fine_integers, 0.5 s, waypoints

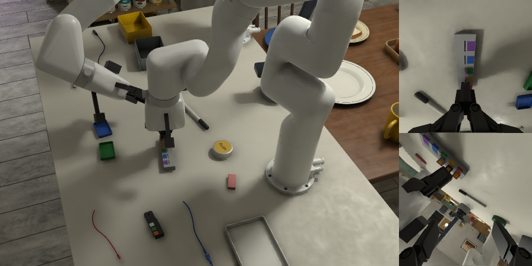R 423 85 110, -83 9 -54, 30 -75 -58, 89. L 367 179 57, 0 -14 -99, 100 -2 0, 0. Camera 444 1063 937, -13 -70 -70, -98 17 2
42282,8463,10999,-23190,-7959,12065,8900,36701,17888,5664,21632,21304,-1528,0

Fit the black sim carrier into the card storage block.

42280,8462,11000,-23192,-7959,12069,8900,36701,17888,5564,21629,21305,-1532,1545
